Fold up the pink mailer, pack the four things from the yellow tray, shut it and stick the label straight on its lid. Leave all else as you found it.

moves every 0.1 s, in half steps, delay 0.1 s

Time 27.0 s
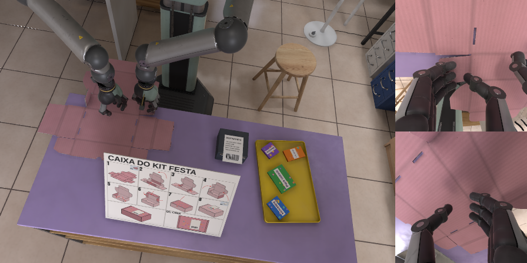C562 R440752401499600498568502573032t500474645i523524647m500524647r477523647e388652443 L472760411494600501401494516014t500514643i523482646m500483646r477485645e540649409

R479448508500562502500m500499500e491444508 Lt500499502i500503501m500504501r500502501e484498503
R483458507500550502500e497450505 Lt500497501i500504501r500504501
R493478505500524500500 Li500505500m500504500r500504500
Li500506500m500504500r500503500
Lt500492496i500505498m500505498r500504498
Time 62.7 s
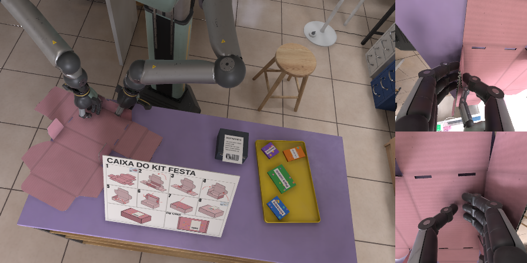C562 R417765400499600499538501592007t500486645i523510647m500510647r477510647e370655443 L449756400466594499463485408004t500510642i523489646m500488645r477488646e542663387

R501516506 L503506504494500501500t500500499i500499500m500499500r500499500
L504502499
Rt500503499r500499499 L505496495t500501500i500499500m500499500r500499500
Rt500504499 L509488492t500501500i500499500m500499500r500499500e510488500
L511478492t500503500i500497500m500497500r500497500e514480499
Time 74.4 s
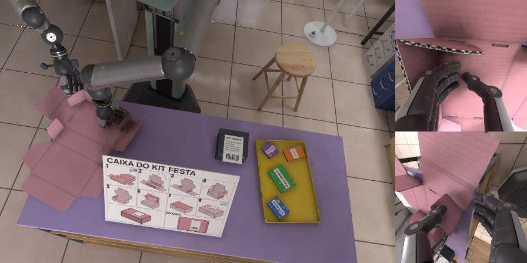C562 R396760421521587455506544589051t500463645i523531646m500531647r477531647e331663500 L438764390500600500459500409003t500511645i523490647m500490647r477490647e505662387

R540486476544538485500t500508499i500496499m500496499r500496499 Lm500500501
R544488475532530488500t500508499i500496499m500496499r500496499 Li500499500m500500501
R545494481518520490500t500508499i500495500m500495500r500495500 Lm500499500
R542496484507510497500t500507499i500495500m500495500r500495500 Lt500506502m500499500
R537498483504504497500t500507499i500495500m500494500r500494500
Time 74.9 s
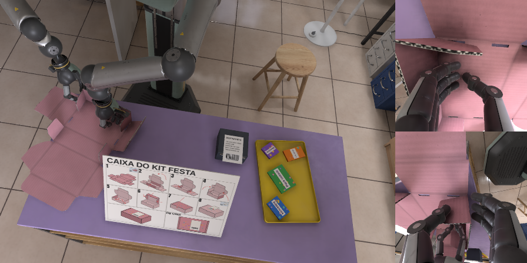C562 R406757415525595479539510592038t500471644i523527645m500527646r477527646e339661478 L438764390500600500459500409003t500511645i523490647m500490647r477491647e505662387

R533498481504502497500t500508498i500494499m500494499r500494499 Lt500507502r500498501
R528498486t500508499i500494499m500494499r500493499
R523498493t500508499i500493499m500493499r500493499 L502516502
R518500499t500507499i500493499m500493499r500492499
R516500499t500507499i500492499m500492499r500492499 Lt500507503m500499501
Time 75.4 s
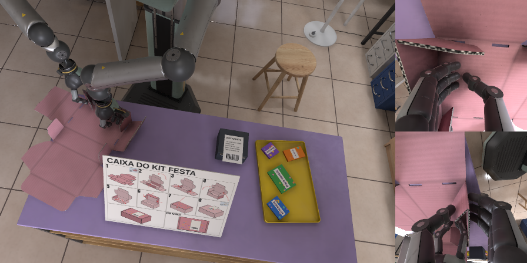C562 R414757412526595481541507591021t500481642i523520645m500520645r477520645e343662471 L438764390500600500459500409004t500511644i523490646m500490646r477491646e505662387

R512498500t500507498i500492498m500492498r500492498
R510498500t500507498i500492498m500492498r500492498
R508498500t500507498i500492498m500492498r500492498 Lr500497502
R506498501t500507498i500493499m500493499r500493498 Li500499501
R506498501t500508498i500493499m500493499r500493499 Lt500507504
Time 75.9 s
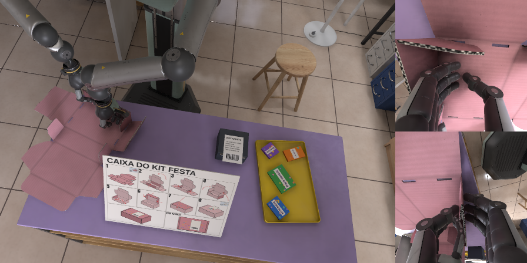C562 R417758413526595481541507591006t500488641i523512644m500512644r477512644e344663469 L438764390500600500459500409004t500512644i523490646m500491646r477491646e505662387

R507498503t500509496m500493498r500493498
R507500505t500511496i500493498m500492498r500492498 Lm500498501
R507500505t500513495i500492497m500492497r500491497 Lr500497502
Rm500491497r500490497
R507500503t500514494i500492497m500490496r500489496
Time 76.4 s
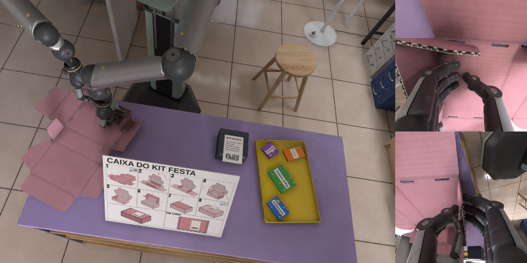C562 R417757414526595481541507591004t500488642i523510645m500510645r477511645e344663470 L438764390500600500460500409003t500511645i523490647m500490647r477490647e505662387

Rt500515493i500491497r500488495
Lt500508503
Rt500517492i500490496m500489495r500487494
Lr500497501
Lt500509503
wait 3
Lr500496502
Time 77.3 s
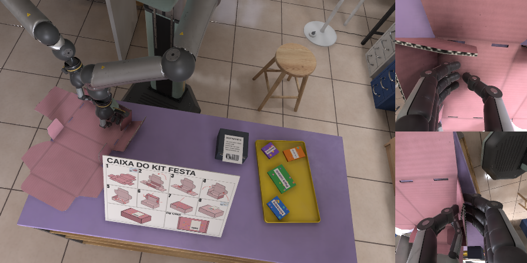C562 R417757415525595481541507591004t500489642i523509645m500510645r477511646e344663470 L438764390500600500460500409003t500511645i523490647m500490647r477490647e505662387

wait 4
Rt500514494i500492497m500491497r500489496 Lt500509503
R504500499496500503500t500505498i500497499m500496499r500496499
R500500500494500503500t500499500i500501500m500501500r500501500
R498498498
R493494497498500500500t500499500 Li500499500
R489486498t500499500i500500499m500501500r500501500
